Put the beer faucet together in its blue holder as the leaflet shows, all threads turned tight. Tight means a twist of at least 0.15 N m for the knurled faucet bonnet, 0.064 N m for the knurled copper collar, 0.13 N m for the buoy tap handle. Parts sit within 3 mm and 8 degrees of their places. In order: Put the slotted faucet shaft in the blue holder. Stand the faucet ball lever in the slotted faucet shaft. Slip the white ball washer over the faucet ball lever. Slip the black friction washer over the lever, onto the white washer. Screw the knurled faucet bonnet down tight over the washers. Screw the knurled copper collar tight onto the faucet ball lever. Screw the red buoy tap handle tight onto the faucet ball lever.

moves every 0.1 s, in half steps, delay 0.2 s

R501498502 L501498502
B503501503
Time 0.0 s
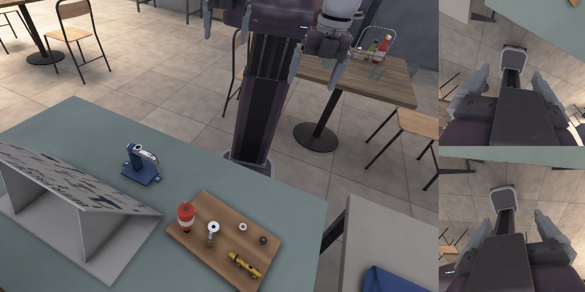C544 R512559423500600501402500521094e517443460 L568570384500600500402500521094e588456420

B512502511
B525505522
B537508533
B546510542
B552512548
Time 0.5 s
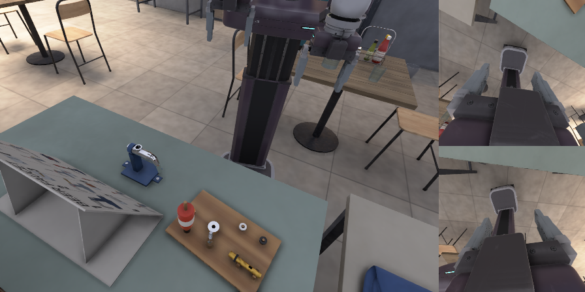C544 R515558412500600500401500515094e519443447 L574569376500600499401500515094e592456412

B557513551
R503498505 B558514552
B555513551
B550512547
B543510540
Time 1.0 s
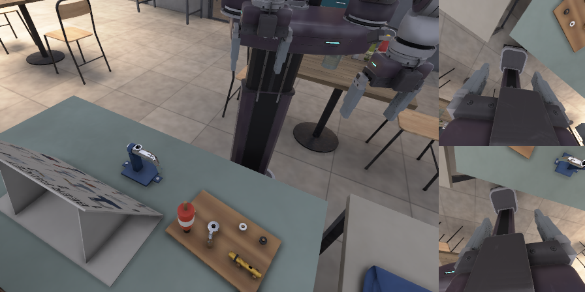C544 R533559371500600501400500497094e529443409 L597570347500600500400500497094e608456388

B534508531
B522505520
B510502509
hold
hold
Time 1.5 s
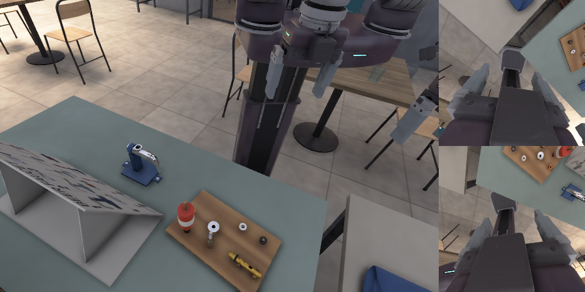C544 R546559352499600501401500487094e538443390 L612571334500600500401500487094e618456377

hold
hold
hold
hold
hold
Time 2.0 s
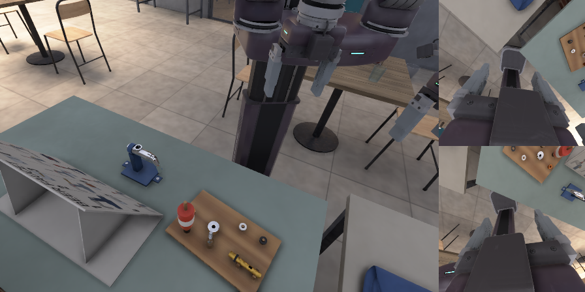C544 R545559352500600501401500487094e538443389 L612570335500600500401500487094e618456376

hold
hold
hold
hold
hold
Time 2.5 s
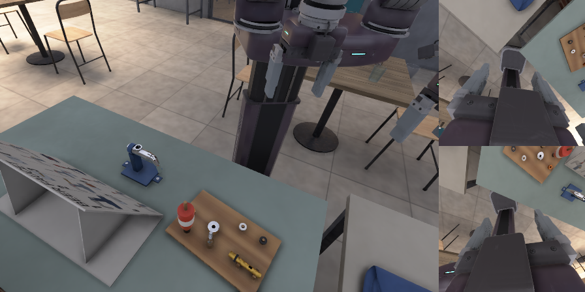C544 R545559353500600501401500487094e538443389 L612570335500600500401500487094e618456376

hold
hold
R496508498500496500493
R491522487500492500487
R482542471500486500500
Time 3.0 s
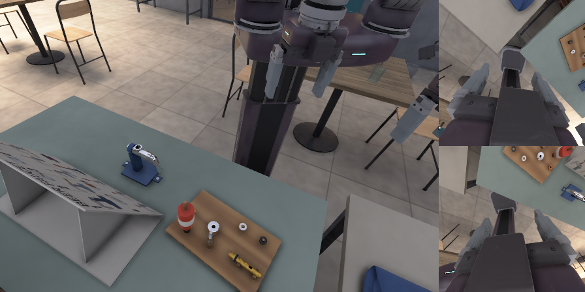C544 R545559352500600501401500486094e538444388 L612570335500600500401500487094e618456376

R476560458498480501480
R472574449498476501500
R469582444497472499474
R466584443497470499500
R467584445498470501493
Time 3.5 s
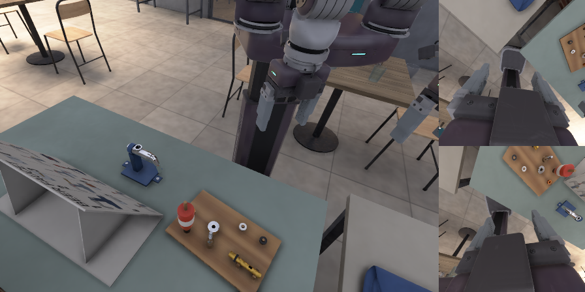C544 R539576340500600501405501468068e537455368 L612570335500600500401500487094e618456376

R467584445498470501500
R467586442496470501494
R467586442496472501500
R467584442498472501493
R467584442498470501500
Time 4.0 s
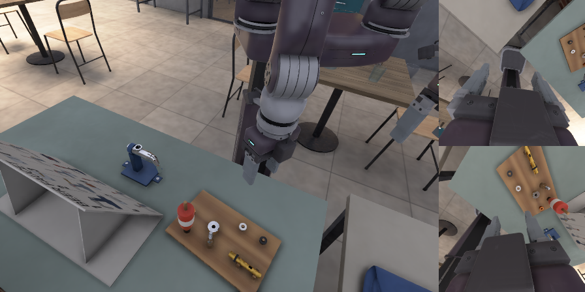C544 R530599325500600501417501444055e531477348 L612570335500600500401500487094e618456376

R467584442496470501496
R467584442496472501500
R469582444497472502500
R473570451498476501500
R477556460498482501500
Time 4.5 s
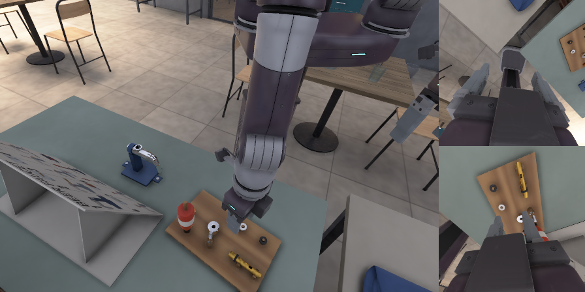C544 R522623309500600501435501424044e525502338 L612570335500600500401500487094e618456376

R485538474
R493520486496496501500
R498506494
hold
hold
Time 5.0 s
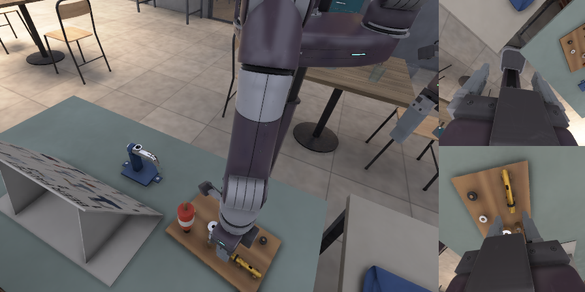C544 R518632302500600500442500419044e523513336 L611570335500600500401500487094e618456376

hold
hold
hold
R501496502
hold
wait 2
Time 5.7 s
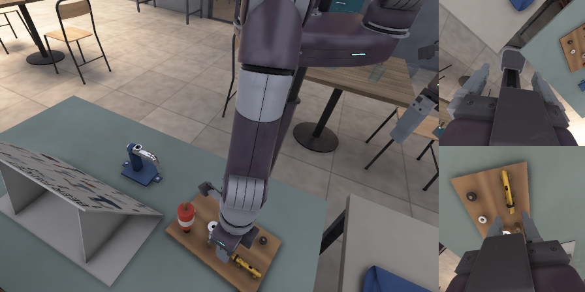C544 R518632302500600500442500419044e523513336 L612570335500600500401500487094e618456376

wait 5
R503506501500500500479
R504516499
R504526499
R504530499
R504524499500500500500
R503514501
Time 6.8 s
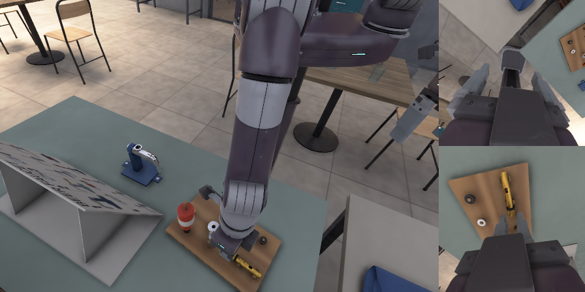C544 R519636302500600500442500419023e523519335 L612570335500600500401500487094e618456376

hold
hold
R501498504500500500477
hold
hold
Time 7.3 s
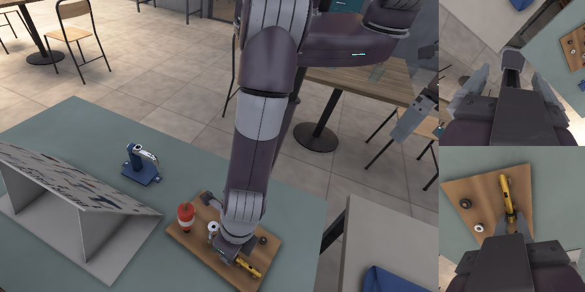C544 R519639301500600500442500419018e523521335 L612570335500600500401500487094e618456376

R501498502
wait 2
R501488502
R501474502
R501448502
R502424503
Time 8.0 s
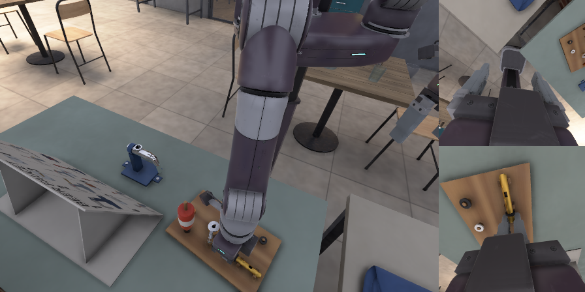C544 R519638301500600500442500419013e523519335 L611570335500600500401500487094e618456376

R502404503
R499394503
R490398510
R478412518
R457438532503498501500
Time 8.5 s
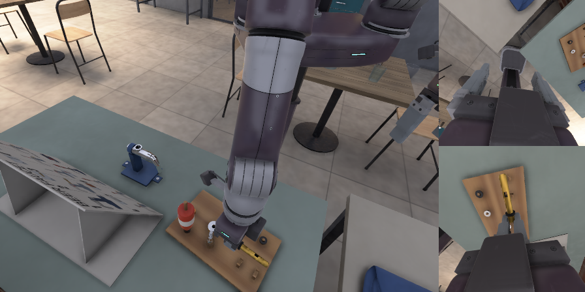C544 R519616302500600499442500419013e523497339 L612570335500600500401500487094e618456376

R435460547
R420480557502496499500
R411490564503496498500
R408494568504496499500
R408494568503496501500
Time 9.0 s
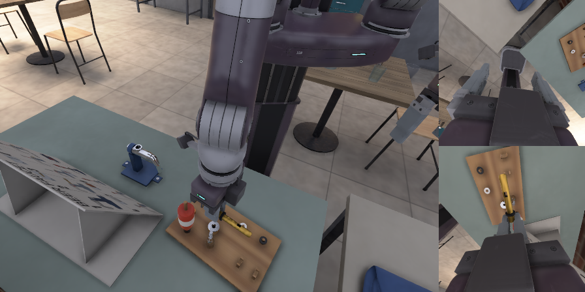C544 R504604312501600501444501417013e511486346 L612570335500600500401500487094e618456376

R410494567503496501500
R408494568503496501500
R408492568503496501500
R408492568503496501500
R408494568503496501500
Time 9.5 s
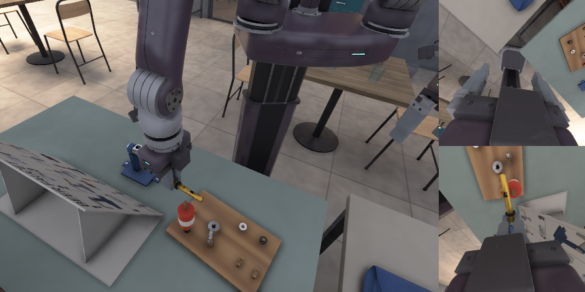C544 R479603329503600503447504415013e493484356 L611570335500600500401500487094e618456376

R410494567503496501500
R407494566503496501500
R408494568503496501500
R408494568503496501500
R407492566503496501500
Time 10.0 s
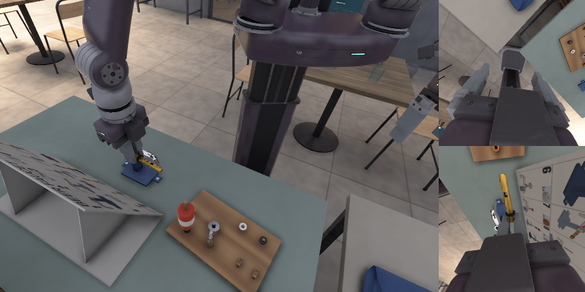C544 R455602346504600505450506414013e478485368 L611570335500600500401500487094e618456376

R408494568503496501500
R412494566503496501500
R422494559502496499500
R435494550
R457496532501498502500
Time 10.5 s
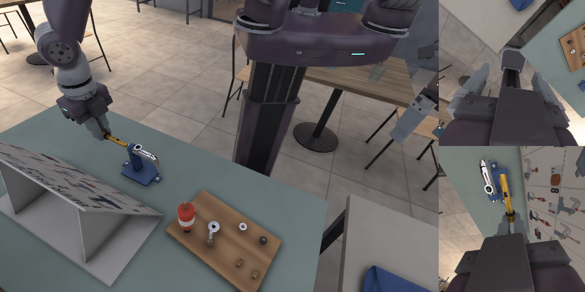C544 R431601363505600507453509412013e467491380 L611570335500600500401500487094e618456376

R476496519
R490496510
hold
hold
hold
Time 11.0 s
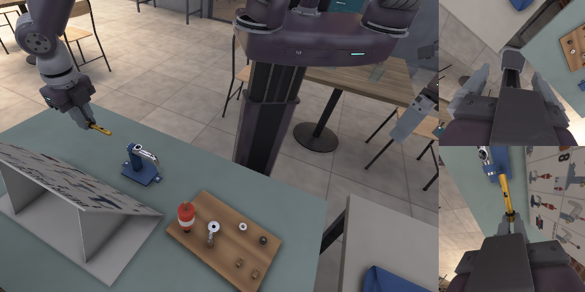C544 R422601369504600508454509411013e464493383 L611570335500600500401500487094e618456376

hold
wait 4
R505510511
R506524523
R508544536
R509558545499500498500
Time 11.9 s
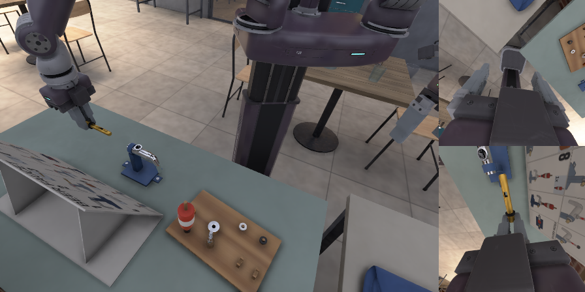C544 R423603370504600508455509411013e463495384 L611570335500600500401500487094e618456376

R511566544
R508560533
R510544515
R516528501
R517512496
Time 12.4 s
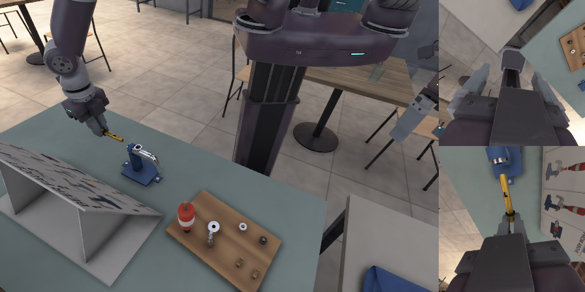C544 R424618379506600508455509411013e460505388 L611570335500600500401500487094e618456376

R514502495
hold
hold
hold
R506496501
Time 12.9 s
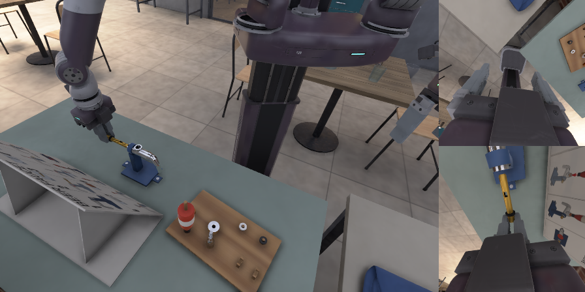C544 R427621378505600508455509411013e460506387 L612570335500600500401500487094e618456376

R509496499
R512496496
R512498496
R512498496
R512498496
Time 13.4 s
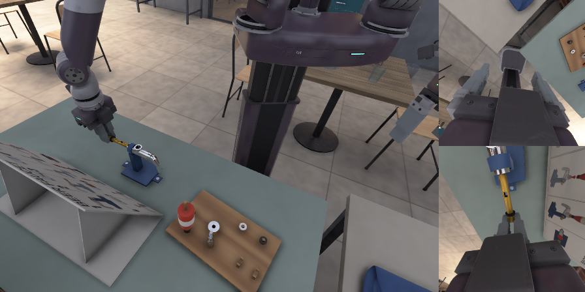C544 R428621378505600508455509411013e461505386 L611570335500600500401500487094e618456376

R511498498
R511496498
R512496496
R512496496
R512498496
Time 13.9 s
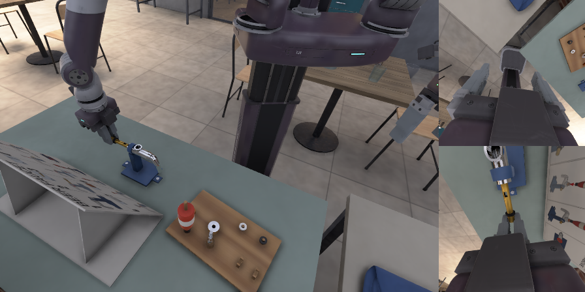C544 R431621376505600508455509411013e462504385 L611570335500600500401500487094e618456376

R512498496
R512498496
R511498498
R511496498
R512496496
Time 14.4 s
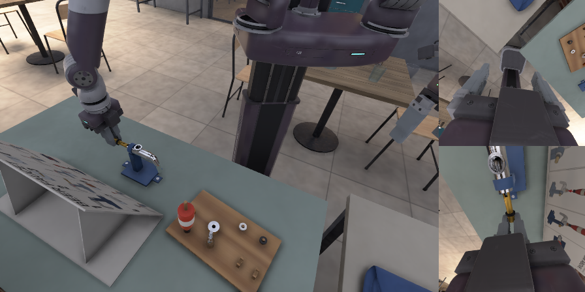C544 R434621375505600508455509411013e463503383 L611570335500600500401500487094e618456376

R512498496
R512498496
R511496498
R511496498
R512498496
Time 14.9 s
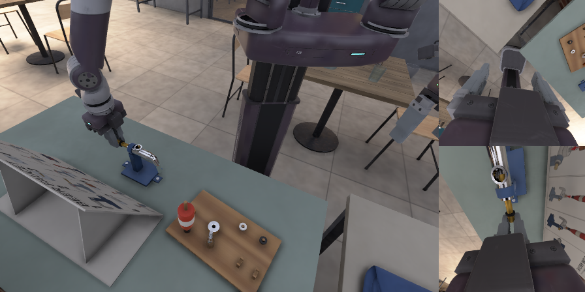C544 R436621373505600508455509411013e463502382 L611570335500600500401500487094e618456376

R513498498
R513498498
R512496496
R512496496
R511498498
